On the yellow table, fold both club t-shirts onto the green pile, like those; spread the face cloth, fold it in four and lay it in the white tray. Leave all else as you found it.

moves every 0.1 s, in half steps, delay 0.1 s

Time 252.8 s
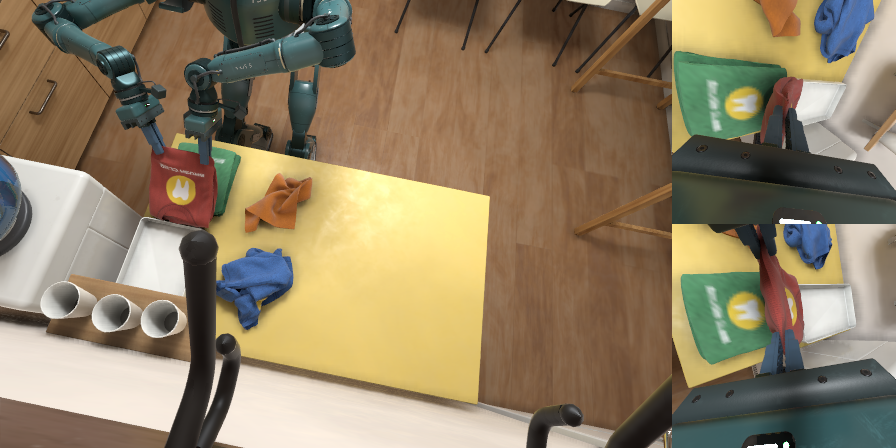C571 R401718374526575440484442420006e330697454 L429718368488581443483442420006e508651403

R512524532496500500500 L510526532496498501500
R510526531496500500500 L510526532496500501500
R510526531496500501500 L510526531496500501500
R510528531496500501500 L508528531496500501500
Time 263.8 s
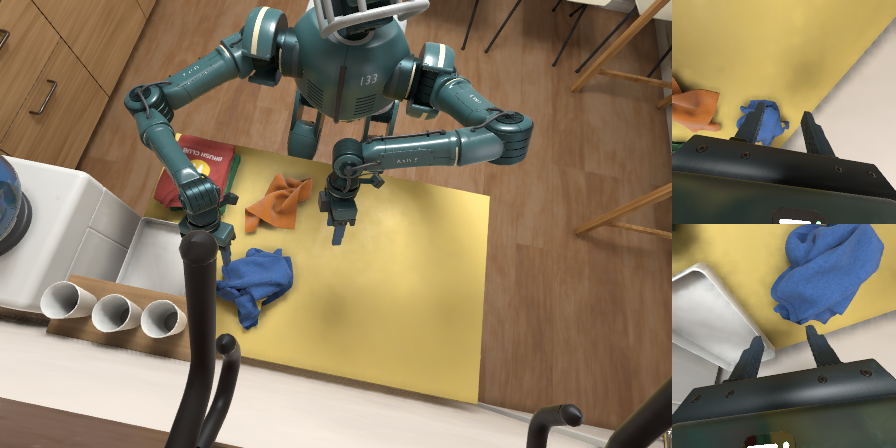C571 R438726304494593464595494470059e402689386 L510708316492591458516460410050e590648346

R486506492499484509500
R494504496
hold
hold
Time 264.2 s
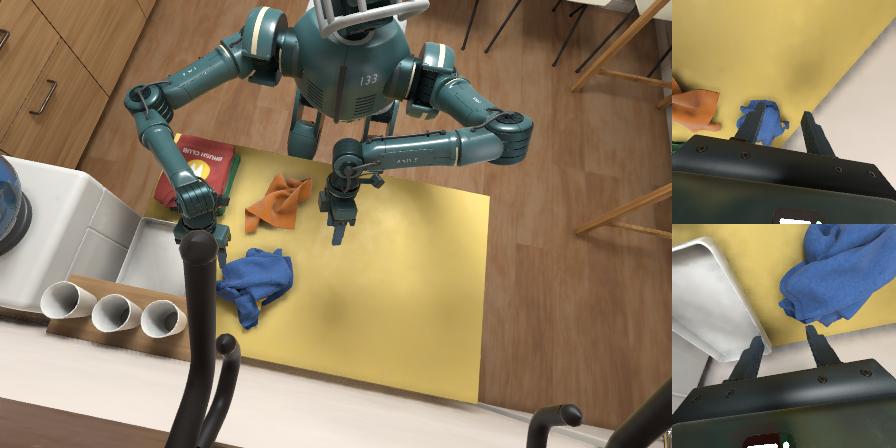C571 R435727303492593463598500480059e402689386 L510708316492591458516460410050e590648346

hold
R503494518499506498500 L491512499503504503497
R506488538500514496496 L481526496508508505494
R509482557499520492500 L472540494514514508500
R512478570500524489494 L465552492517518511497
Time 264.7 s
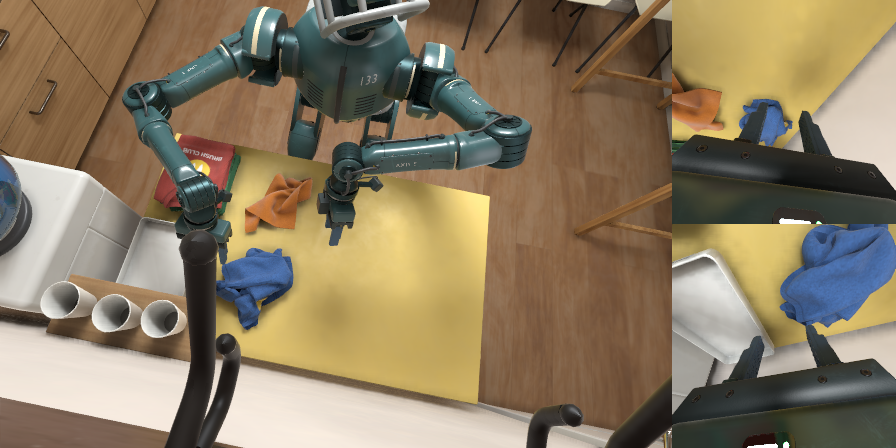C571 R436725308492593463596498473055e399689390 L508712316487592463513464407044e589653343

R513476579500528489500 L463556493518518513500
R514474582500530489496 L461556494518518513497
R513476583499530487500 L461556494518520513500e488548479
R511476579499528487497 L463554493518520513496
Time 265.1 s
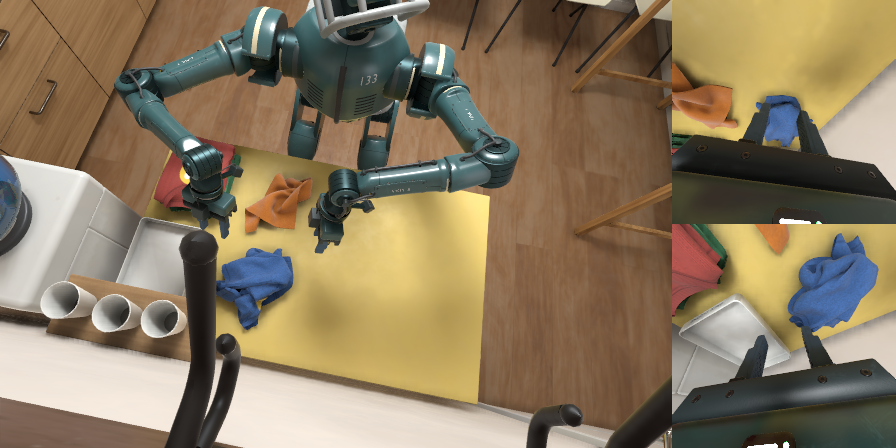C571 R439720325492593464588490453048e394688400 L499724314475594478502478402038e586664338

R514478580502528489500 L463554493518518513500
R514478580502528489497 L463554493518518513497
R514476580500528489500 L463554493518518513500
R513476579500528489500 L464550495517518511500
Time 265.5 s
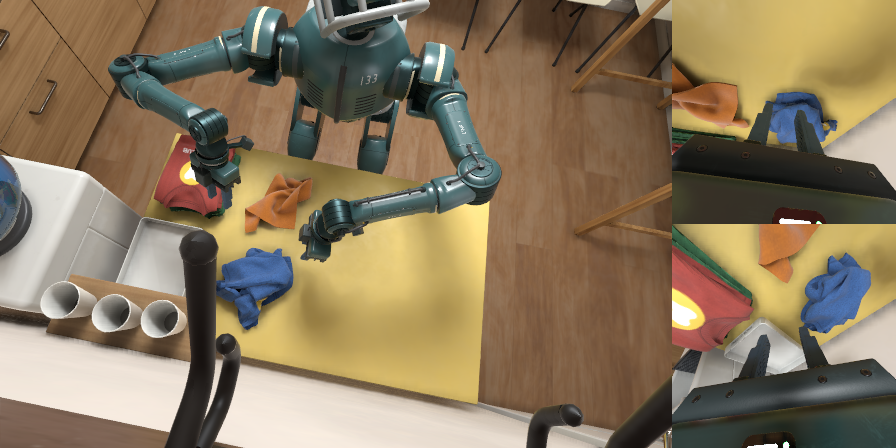C571 R441715341492593465577483438042e391686406 L492735312466594494491490401031e583674335

R512480564501522491500e491482531 L473542496514514509500
R506486545502516493500e492488524 L480530497509510507500
R505492524 L490516497
R500498506501502497500
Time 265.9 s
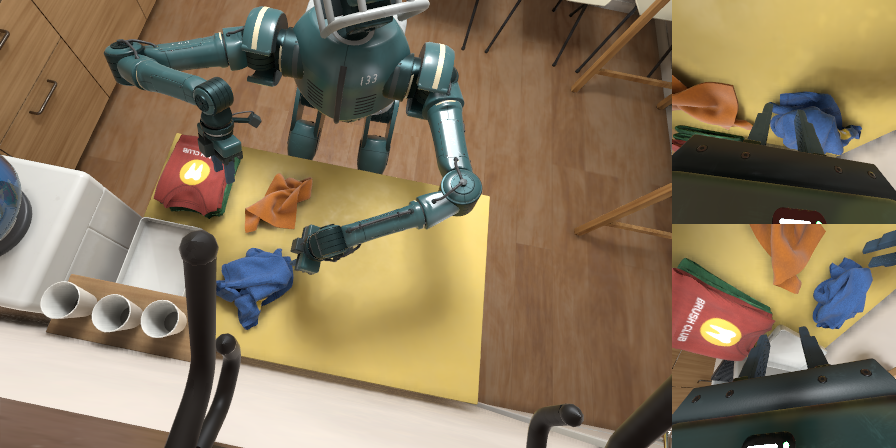C571 R443711355492594466563478426042e389684413 L485744311459591509480500402031e578685333

R500500500
hold
L500500500
L494506500
L489516500
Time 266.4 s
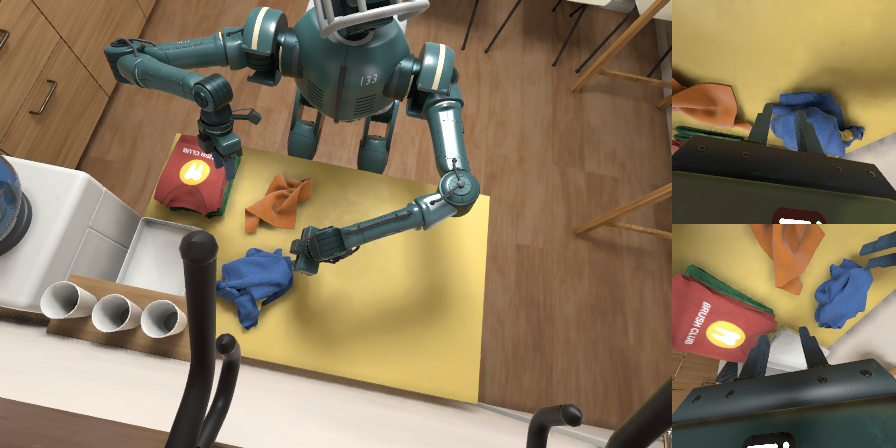C571 R443711356493594466563478425042e388684413 L485744311459591508480500402031e578685333

L484526502
L481530501500500500503e478512500
L481534501e478514500
L485536499e478518500
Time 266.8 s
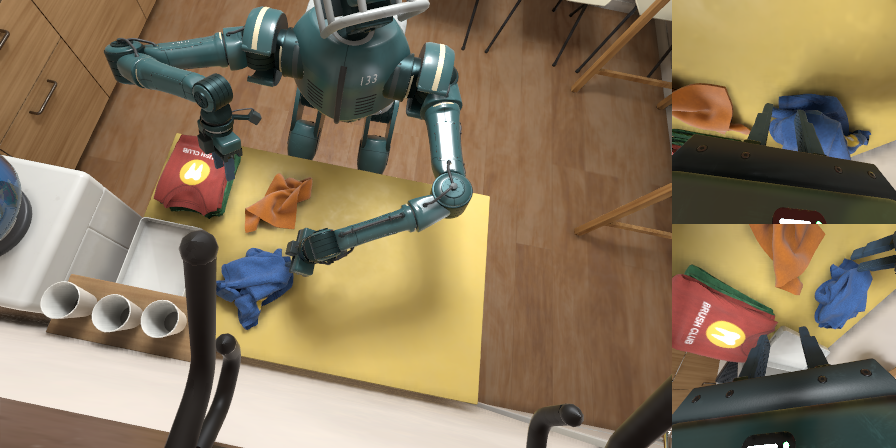C571 R443710356493594466563478425042e388684413 L482749311459591509480500402033e574688333

L491532499e487516501
L496522500e494512500
L498510501e496506500
Le500504500
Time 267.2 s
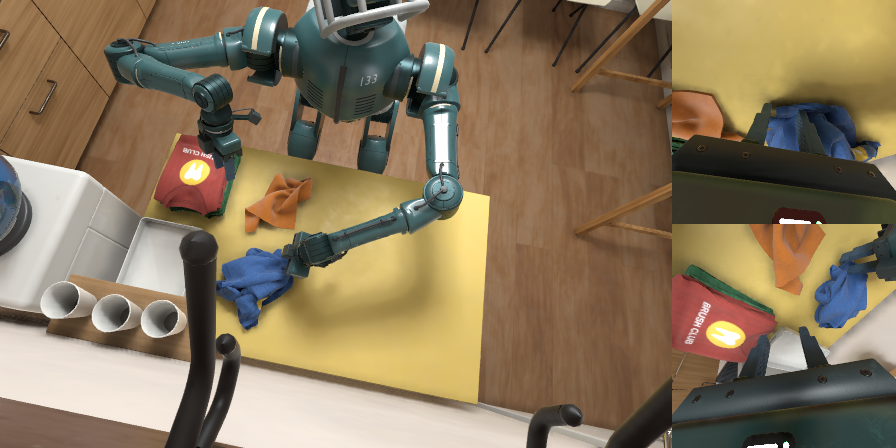C571 R443711356493594466563478425042e388684413 L480756311459591508480500402034e571691333

hold
hold
hold
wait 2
L499504498502500499493
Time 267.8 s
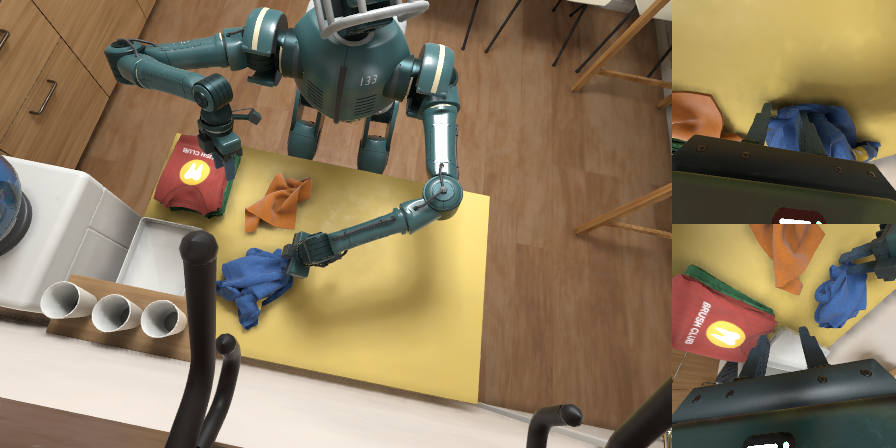C571 R443710356493594466563478425042e389684413 L480756311459591508480499402034e571691333

L499504496502500499486
hold
L499504498500500500490
L499504496
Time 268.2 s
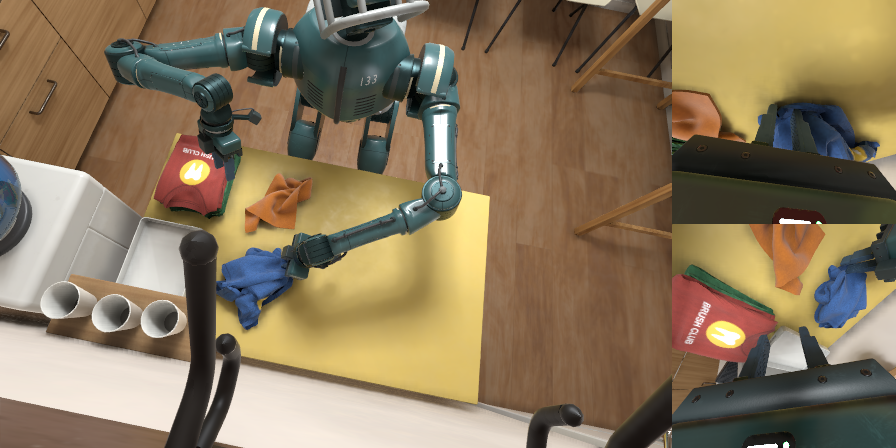C571 R443710356493594466563478425042e389684413 L479756310458591508480499402013e571692333

L499504496502500499495
L500504496
L499504498500502500495
L499504496
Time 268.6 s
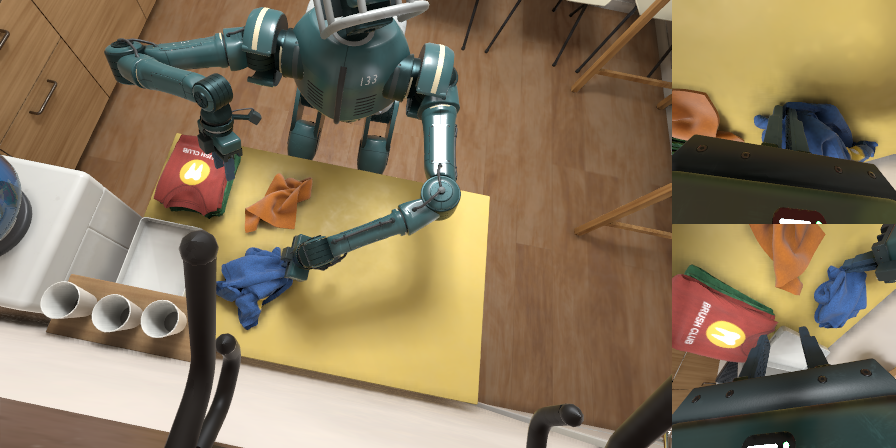C571 R443711356493594466563478425042e389684413 L479756309458591509480500402003e570692333

L500504496
hold
hold
hold
R506500498499498496500 L513490495499498498500
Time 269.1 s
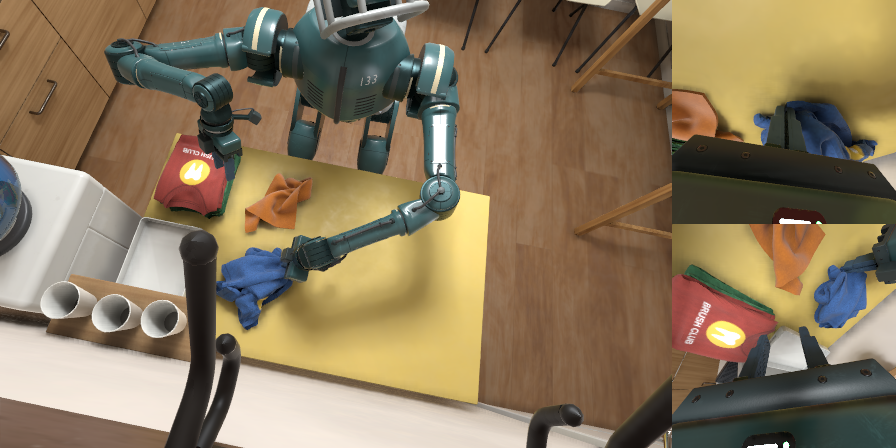C571 R443710356493594466563478425042e389684413 L479756309458590509479500402002e570692333

R509498496496496491503 L527474492496496500500e529474497
R513496495496492489500 L537452490494496502500e542462499
R515494494493490488505 L543436490494498502500
R516494492493492488500 L546428491494498500500
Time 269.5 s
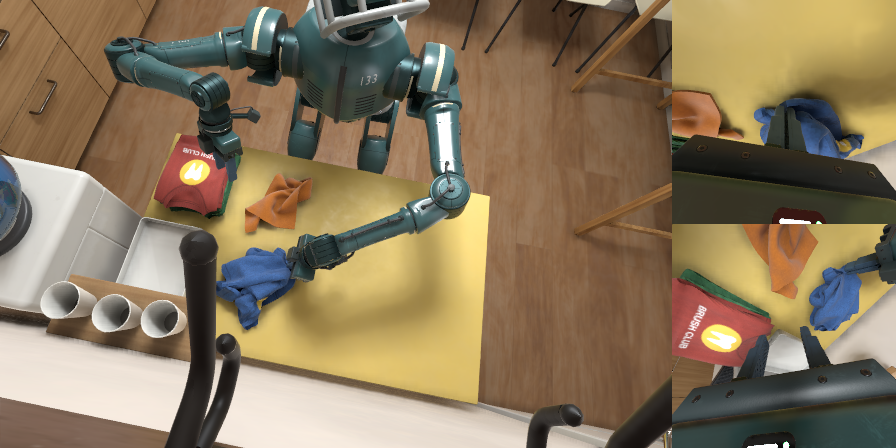C571 R445710355499593464564473428045e388684415 L484750308458590505481497402002e576688333

R516492492495492487503 L544426492492496501500
R517494494494490485500 L543426490490494502500
R517494494494490485500 L541424489486494503500e551454515
R515494494492492486500 L537422490482492505500e548450518
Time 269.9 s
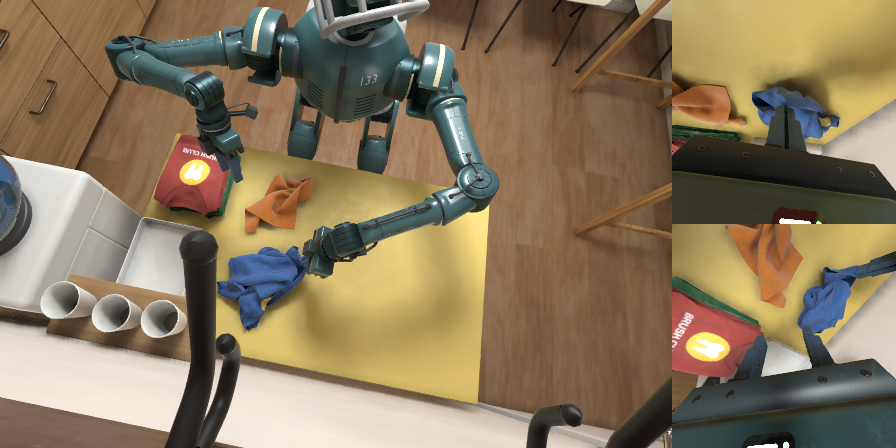C571 R449709353512591460565463434050e387686418 L494734305457590498485490402002e588679335

R515494494492492486505 L535422491482492505500e544456520
R515496494495492487500 L535424491484492504500e540462521
R514494492496492489500 L535422491485492501500
R514492492493492488500 L534422493485494501500
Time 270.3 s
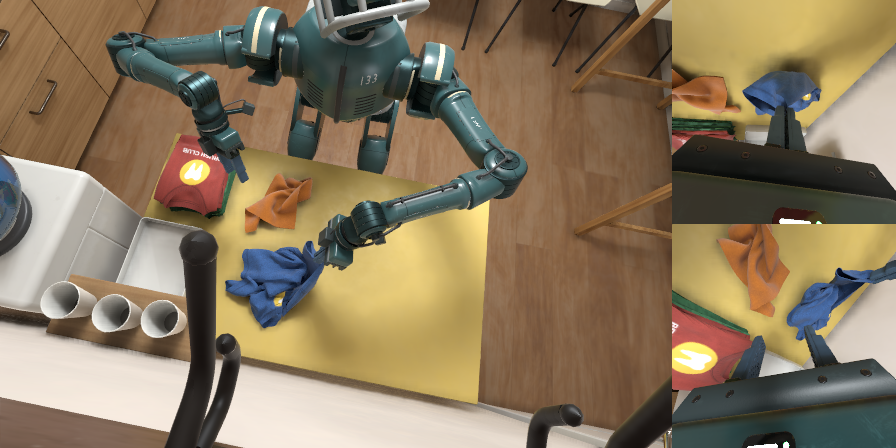C571 R453707352525587457565452441055e386687421 L503715303454587482492475403002e600667340

R515492494493492488505 L534420493484494504500
R515494494496492489500 L536420493484492504500
R515494494495492487503 L536422493486492503500e530466527
R517494494494490485500 L536422495484492504500
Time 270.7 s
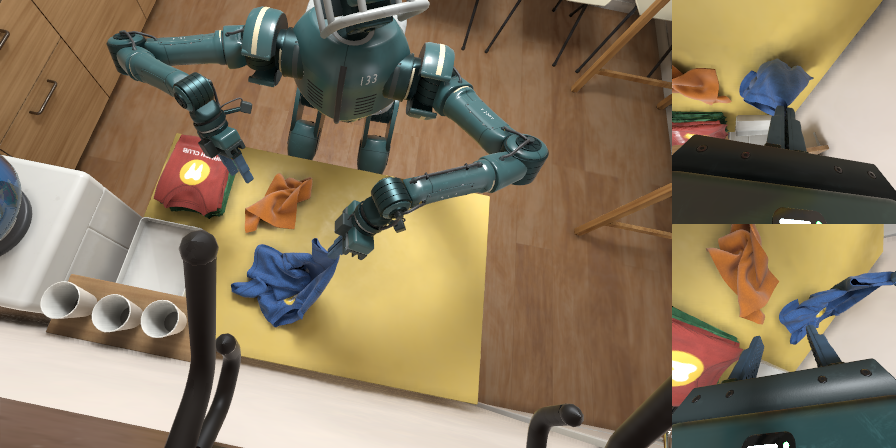C571 R456706350534583456564445446060e386688423 L510699302454584471497466406002e605663344

R517492494492490486503 L537424496482492503500
R519492493492490484500 L539424496482492503500
R519492493494490483503 L539422496484492504500
R519490493494490483500 L542422497484492504500
